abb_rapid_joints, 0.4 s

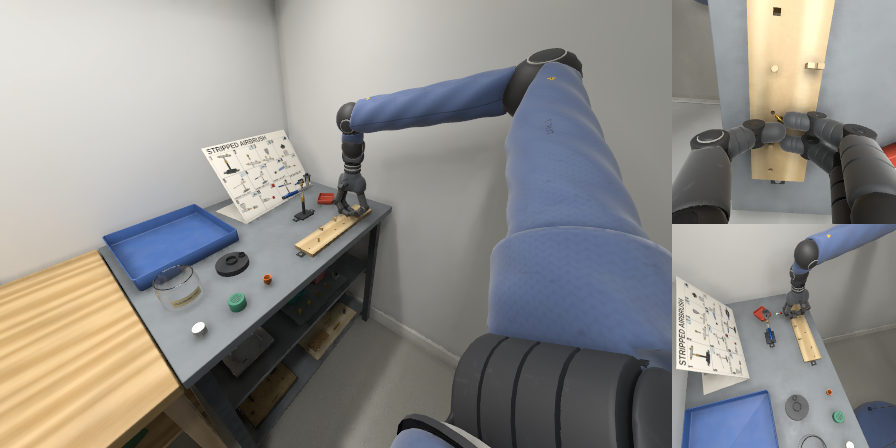R joints 136 55 -141 99 -76 22 107, 731 -536 16, -1 0 -100, 95 32 -1, 0, tips 0 -9 158, 15 8 160, -15 5 159. Torso joints 448. Base. Camera 129 -57 465, 70 -47 -54, -56 -83 0
MoveAbsJ [135.6,54.8,-140.9,98.9,-75.6,22.2,107.1], vmax, fine, tool0;
g_MoveTo 0.0;
Set_thumb [0.0,-9.3,158.1];
Set_index [15.2,8.2,159.9];
Set_middle [-15.2,5.4,158.9];
Set_torso [448.1];
Set_base [0.0,0.0,0.0];

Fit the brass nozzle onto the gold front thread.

MoveAbsJ [135.8,54.8,-140.8,98.8,-75.8,22.4,106.9], vmax, fine, tool0;
Set_thumb [0.0,-6.3,156.1];
Set_index [15.2,4.2,157.9];
Set_middle [-15.2,4.4,157.9];
